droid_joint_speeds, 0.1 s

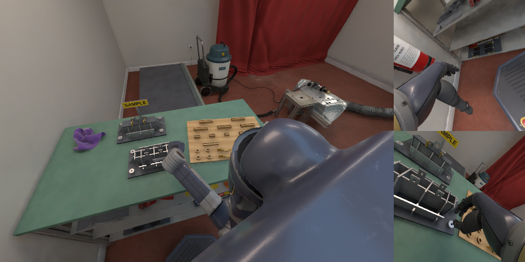R joints 52 -6 -54 105 -36 -65 42, 457 -261 965, 14 -12 -98, 79 -59 18, 14, tips 15 32 124, 24 61 125, 6 62 126, -10 40 66, -21 39 59. L joints -26 -31 8 37 17 30 4, 91 271 616, 0 0 -100, -100 0 0, 96, tips 15 12 123, 21 -106 124, 4 -106 125, -13 -107 122, -28 -104 102. Torso joints 745. Base. Head -45 48. Camera 87 -55 1605, 48 -47 -74, -70 -71 0

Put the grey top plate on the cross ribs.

[0.19, -0.45, 0.76, 0.28, 0.49, 0.47, -1.01, 0.56, 0.000, -0.080, 0.000, 0.000, 0.090, 0.000, 0.000, 0.080, 0.000, 0.000, 0.000, 0.000, 0.000, 0.000, 0.000, 0.00, 0.00, 0.00, 0.00, 0.00, 0.00, 0.00, 0.00, 0.000, 0.000, 0.000, 0.000, 0.000, 0.000, 0.000, 0.000, 0.000, 0.000, 0.000, 0.000, 0.000, 0.000, 0.000, 0.000, 0.000, 0.000, 0.00, 0.00, 0.00]
